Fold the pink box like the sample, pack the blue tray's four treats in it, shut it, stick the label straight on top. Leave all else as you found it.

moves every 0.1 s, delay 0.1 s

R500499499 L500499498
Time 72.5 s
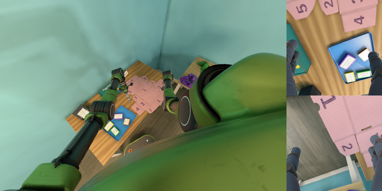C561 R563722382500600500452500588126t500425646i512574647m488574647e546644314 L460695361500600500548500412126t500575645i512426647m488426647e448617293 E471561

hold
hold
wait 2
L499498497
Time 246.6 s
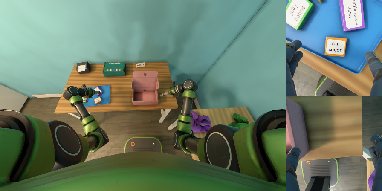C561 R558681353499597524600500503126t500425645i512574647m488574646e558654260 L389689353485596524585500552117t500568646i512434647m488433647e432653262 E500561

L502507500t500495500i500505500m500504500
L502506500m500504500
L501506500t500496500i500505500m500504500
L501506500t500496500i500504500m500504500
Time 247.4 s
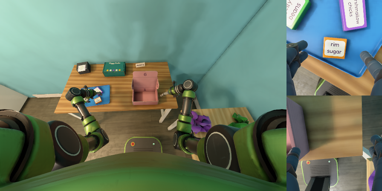C561 R558681353499597524600500503126t500425645i512574647m488574646e558654260 L390693353485596524585500552097t500558646i512444647m488443647e433653262 E500561

L501506499t500496500i500505500m500504500
L501507500t500496500i500505500m500504500
L501508500t500495500i500505500m500504500
L501509500t500495500i500505500m500504500
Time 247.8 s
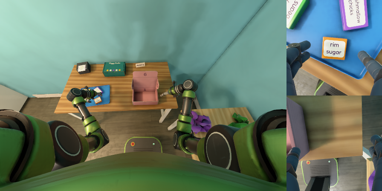C561 R558681353499597524600500503126t500425645i512574647m488574646e558654260 L390695354485596524585500552089t500554646i512449646m488447647e433653262 E500561

L501512500t500495500i500504500m500504500
L501516500t500495500i500503500m500504500
L501520499m500504500
L501520499t500499500i500502500m500501500
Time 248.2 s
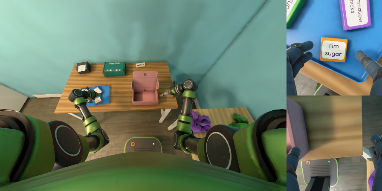C561 R558681353499597524600500503126t500425645i512574647m488574646e558654260 L390700354485596524585500552077t500547646i512454646m488452647e433653262 E500561

L501517499t500495500i500505500m500504500
Lt500499500i500501500m500501500
Li500499500m500502500
L500501499t500502500
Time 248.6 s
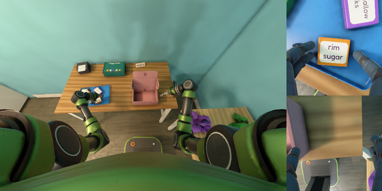C561 R558681353499597524600500503126t500425645i512574647m488574646e558654260 L390705354485596524585500552072t500545646i512457646m488454647e434653261 E500561

Lt500495500i500505500m500505500
Lt500495500i500505500
Li500505500m500505500
Lt500495500i500505500m500505500
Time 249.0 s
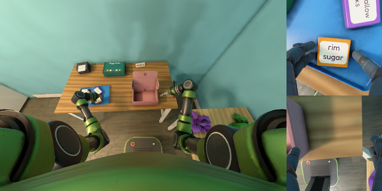C561 R558681353499597524600500503126t500425645i512574647m488574646e558654260 L390705354485596524585500552066t500541646i512460646m488458647e434653261 E500561

Lt500495500i500505500m500505500
Lt500495500i500505500m500505500
Lt500495500i500505500m500505500
Lt500500499i500499500m500505500
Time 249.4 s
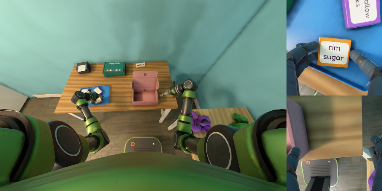C561 R558681353499597524600500503126t500425645i512574647m488574646e558654260 L390705354485596524585500552057t500537646i512463647m488463647e434653261 E500561

Lt500496499i500503499m500503499
Lt500491498i500506499m500506499
Lt500486498i500510499m500508499
Lm500509499
L500497499t500487498i500510499m500510499
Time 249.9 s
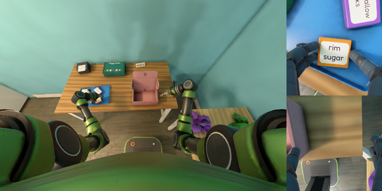C561 R558681353499597524600500503126t500425645i512574647m488574646e558654260 L390705354485596524585500552055t500536645i512464646m488463647e434653261 E500561

L500491499t500488498
L500486499i500511498
L500482499
L501484499i500505500m500513498
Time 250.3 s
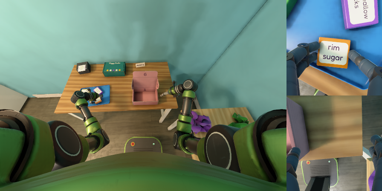C561 R558681353499597524600500503126t500425645i512574647m488574646e558654260 L390703354485596524585500552052t500534645i512468646m488462647e434653261 E500561

L501488499
hold
hold
hold
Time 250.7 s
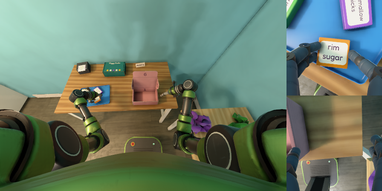C561 R558681353499597524600500503126t500425645i512574647m488574646e558654260 L390699354485596524585500552052t500534645i512468646m488462647e434653261 E500561

hold
L510483498500502500500
L521469498500505500500
L534461496500508500500
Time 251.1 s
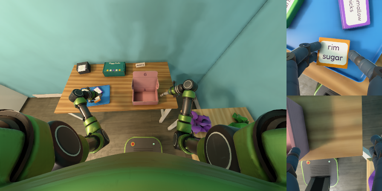C561 R558681353499597524600500503126t500425645i512574647m488574646e558654260 L392697354486596524586500551052t500534645i512468646m488462647e434653261 E500561

L545463495500510500500
L555472494500513500500
L563481493500515500500
L567487493500516499500
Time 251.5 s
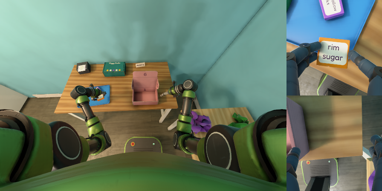C561 R558681353499597524600500503126t500425645i512574647m488574646e558654260 L408686352488596526592501539052t500534645i512468646m488462647e438654258 E500561

L569490493500516499500
L570491493500517499500
L570492493500517500500
L570491493500517500500
